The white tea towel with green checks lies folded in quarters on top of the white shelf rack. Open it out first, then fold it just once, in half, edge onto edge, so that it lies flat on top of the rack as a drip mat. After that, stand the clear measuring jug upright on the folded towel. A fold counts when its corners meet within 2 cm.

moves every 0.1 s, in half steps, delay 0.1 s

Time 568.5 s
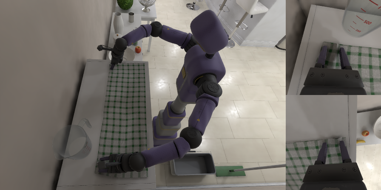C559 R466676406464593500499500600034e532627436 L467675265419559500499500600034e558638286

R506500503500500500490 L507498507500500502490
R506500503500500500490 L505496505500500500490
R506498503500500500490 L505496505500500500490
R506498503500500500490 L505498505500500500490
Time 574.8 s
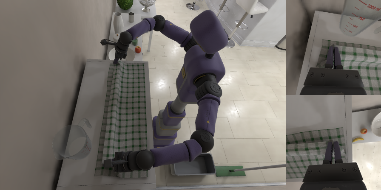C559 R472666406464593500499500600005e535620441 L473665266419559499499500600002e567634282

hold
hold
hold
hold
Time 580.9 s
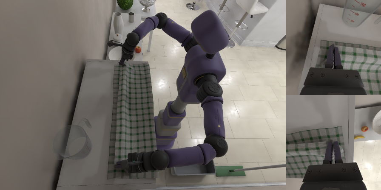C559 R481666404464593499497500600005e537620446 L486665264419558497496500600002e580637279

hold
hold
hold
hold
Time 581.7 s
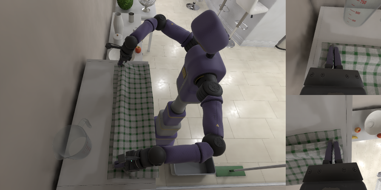C559 R478667404464592515496483598005e534618438 L483666264420558487497518598002e577637279

R489514492530500503500 L488514508469500500500e477500504
R502526490506500501500 L500522520494500501500e485504503
R508532489494500501500 L507528526506500501500e487506502
R508530489488500500495 L506528523510500500500e487504504
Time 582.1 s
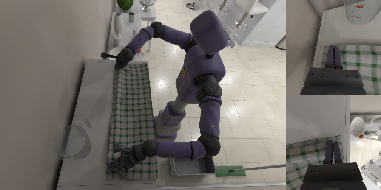C559 R474671401463586536497460592004e531620425 L479669264420554474497539592002e574637280

R504520501474500499500 L505520507524500500500
R501510514460500499500 L504512491540500501500
R504506521451500499500 L503506484547500500500
R504504521453500500500 L505502487544500502500
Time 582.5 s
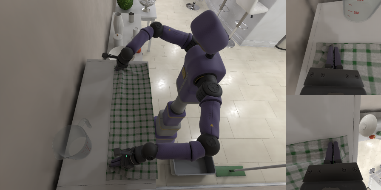C559 R474675400463590523497474596002e531623432 L479674266420557482497526597002e573638280

R503504515472500499500 L505500495528498503500
R504504509 L504502499510498502500
R505504505
R503504505500500500514 L504500501500500500514
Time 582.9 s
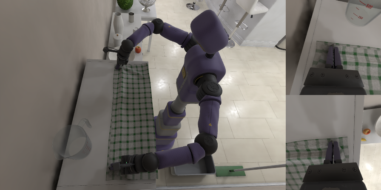C559 R474676403464593498496501600002e534625441 L479675263419559497496500600002e572638280

R504504511 L505498497
R505504519502500498528 L506498491498500500528
R503500519 L504498491
R503500519500500500505 L504498491500500500504
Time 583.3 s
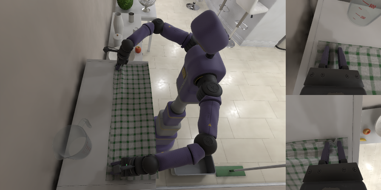C559 R474677404464593498497500600027e534626443 L479676261419559497496500600029e571639281

R503500515 L505498495
R504500509
hold
L504498503
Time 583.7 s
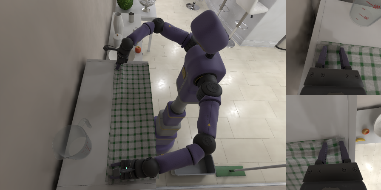C559 R474677407464593498497501600032e535626444 L479676259419559497497500600033e571639281

hold
hold
hold
R505500507 L502498509
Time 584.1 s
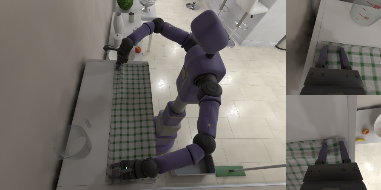C559 R474677407464593498497500600032e535626444 L479676259419559497497500600033e571639281

R504500511 L500498512
R506500513 L497498514
R504502513 L497498516
R502504511 L498502512
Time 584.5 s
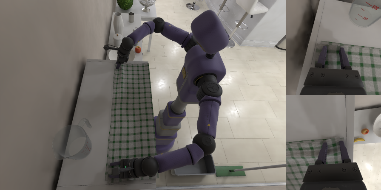C559 R474677408464593498497500600032e535626445 L478676260419559497496500600033e570639281

R499506506 L497504508
R489506504 L489504506
R479506504 L477504506
R471506505 L468504506
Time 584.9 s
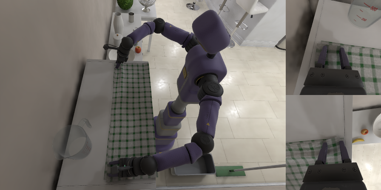C559 R473677409464593499497500600032e535627444 L477676261419558497496500600033e568639282

R471506505 L468504506
R477506504 L473504505
R483506503 L481504505
L491504504
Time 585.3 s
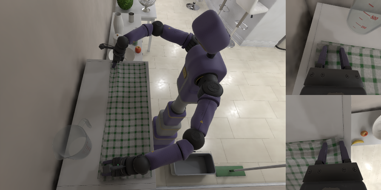C559 R467677410464593499497500600032e532628440 L470676262419558497497500600033e560640285

R498506502
hold
hold
R500478502 L506476503
R504452503500498500504 L506448509500502500496
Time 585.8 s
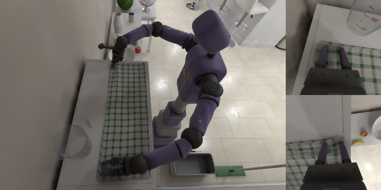C559 R466676410465593499497500600032e532628438 L470675262419559497497500600033e559641286

R522440502 L504442535501510506500
R546440504500500498512 L502450567502520511497
R570448509499502496500e523464531 L499450591503528517500
R586456508499502496508 L495446605504534521500
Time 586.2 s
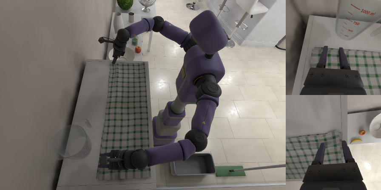C559 R471664410465594499496500600044e535622442 L468665271416554506507499600029e563637284

R590460506499502494500 L495444607504534521500
R588462506499502492508 L493444604504532521500
R586464506499502492500 L495448593505530519500
R587464504501502492508 L500456577505526517500
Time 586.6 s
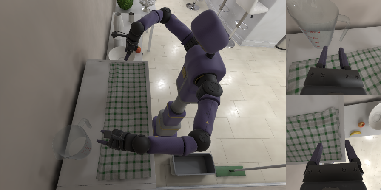C559 R490655411469595499498501600060e543615452 L466653293413540529531499595030e565636283

R591462505501502492500 L504474545502514511500
R586464506499502492500 L505490517501504504500
R554478504
R520492502
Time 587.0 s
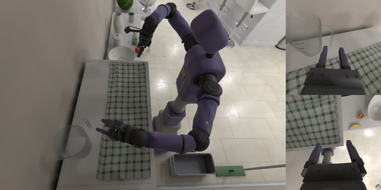C559 R506648411473596500499500600068e550612459 L466648301414534537539500592030e564637283

L502500502
hold
hold
hold
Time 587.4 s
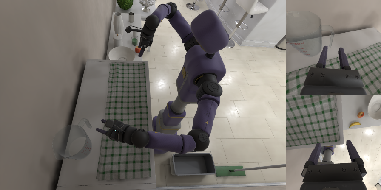C559 R508648411474597500499500600068e551611459 L466649301414534537540500592030e564637283

hold
L506498501
L504498501
hold
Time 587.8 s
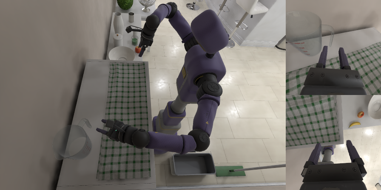C559 R508647411474597500499500600068e551611459 L466649300414534537539500592030e564637283

hold
hold
L483506513
L463514522500502500500e449502525
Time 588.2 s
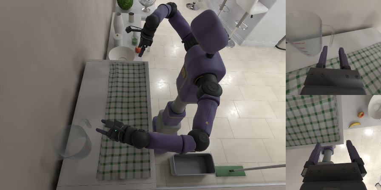C559 R508648411474597500499500600068e551611459 L466649300414534537539500592030e564637283

L457518525
L459516523
L466514520
L474510518
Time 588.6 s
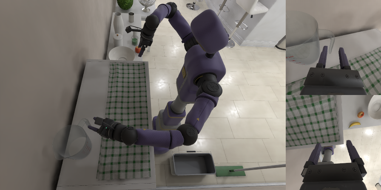C559 R508648411474597500499500600068e551611459 L457653304414534538541499591030e554638289

L479508516
L479508514
L488504510
hold
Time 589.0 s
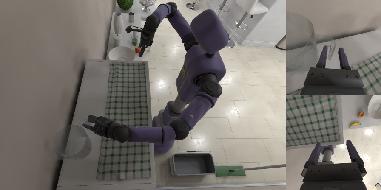C559 R508647411474597500499500600068e551611459 L449655308414534538541499591030e548639294

hold
L508498503498500502470
hold
L506498503500500500500
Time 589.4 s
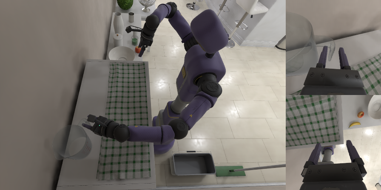C559 R508648411474597500499500600068e551611459 L449656308414534538540500591030e547640295

hold
L505498505
hold
hold
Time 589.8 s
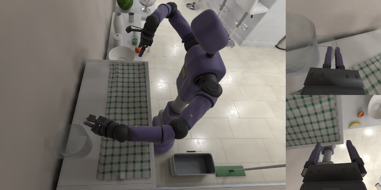C559 R508648411474597500499500600068e551611459 L449655307414534538540501592010e547640295

hold
hold
Le491486506
Le491476506
Re497498495 Le490476508
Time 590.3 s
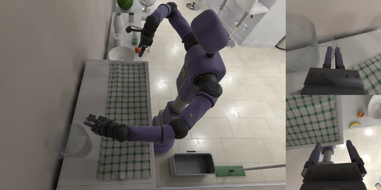C559 R508648411474597500499500600068e551611459 L449656308414534538541501591010e547638295

Re497502495 Le490478510
Le492482511
Le490480512
hold
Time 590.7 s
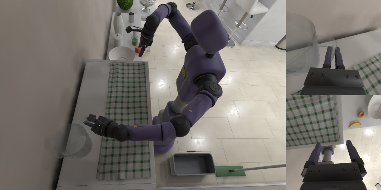C559 R508648412474597500499500600068e551611459 L449655308414534538541501591010e546633296

Le489482514
L506496503
L506478501
L508462503500496498500
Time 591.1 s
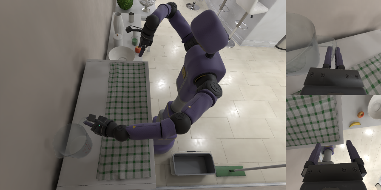C559 R508648412474597500499500600068e551611459 L449655308414534538541501591009e546629297

L517460507500484500500
L528470511500474502500
L531482510498474502500
L524486511499478504500
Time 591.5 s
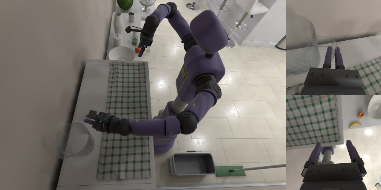C559 R508648411474597500499500600068e551611459 L451649308410534528530499595009e550620295

L521494510500478502500
L519502508498478498500e505498497
L521502506498478498500
L529502507498472498500
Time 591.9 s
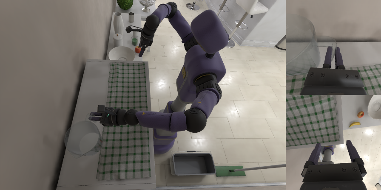C559 R508648412474597500499500600068e551611459 L456647310406533512512500599009e554615294

L543498512500454500500e497516495
L554494516500440502500e485520503
L562494518500434502500e467508522
L558498519500436500500
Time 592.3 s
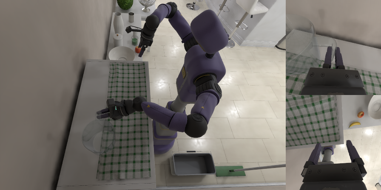C559 R508648411474597500499500600068e551611459 L464648311408534480479500598009e555619292

L548504517498448500500
L535512510498462502500
L519522506500480502500
L508528501
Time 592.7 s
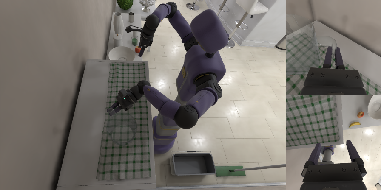C559 R508648412474597499499500600068e551611459 L474649314422535448445500584009e547617299

L504524499
L504516499
hold
hold
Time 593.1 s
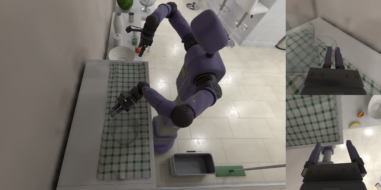C559 R508648412474597499499500600068e551611459 L475654314424534444441501581009e546620300

hold
L504502501504498501521
hold
L502500500502500502500
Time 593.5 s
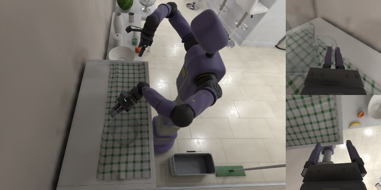C559 R508648412474597499499500600068e551611459 L475655315425534444441501581009e545620301

hold
hold
L519492510
L538484525
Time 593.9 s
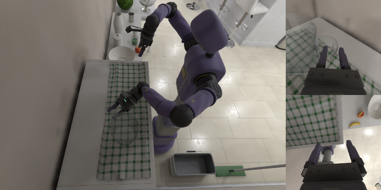C559 R508648412474597499499500600068e551611459 L475655315425534444440500580030e545620300

L547478533
L548476535
L548478535
L547476533500500500515
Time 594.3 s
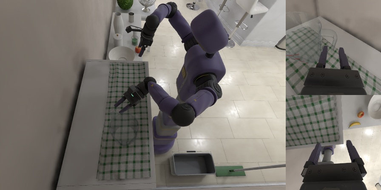C559 R508648412474597499499500600068e551611459 L484651321424534444441500580030e546617301

L542466528e501474514
L534454523
L524462515
L511482506
